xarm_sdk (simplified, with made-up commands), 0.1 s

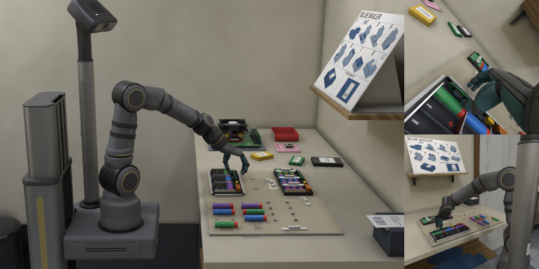R 449 199 36, 7 0 -100, 100 -1 7, 30, tips 13 22 103, 20 65 105, 5 65 105. Base. Camera 264 -1561 668, 3 96 -27, 100 -3 1
arm.set_servo_cartesian([448.7, 198.9, 36.3, 175.8, -0.2, 89.7])
arm.set_gripper_position(318)
arm.move_thumb(13.2, 21.9, 102.6)
arm.move_index(19.9, 64.5, 105.4)
arm.move_middle(5.4, 64.7, 105.0)
base.move(0.0, 0.0, 0.0)

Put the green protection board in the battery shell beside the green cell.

arm.set_servo_cartesian([446.8, 198.9, 33.5, 175.9, -0.1, 89.7])
arm.set_gripper_position(516)
arm.move_thumb(12.7, 2.4, 103.6)
arm.move_index(19.9, 64.5, 105.2)
arm.move_middle(5.4, 65.1, 104.9)
base.move(-0.1, -0.1, 0.0)
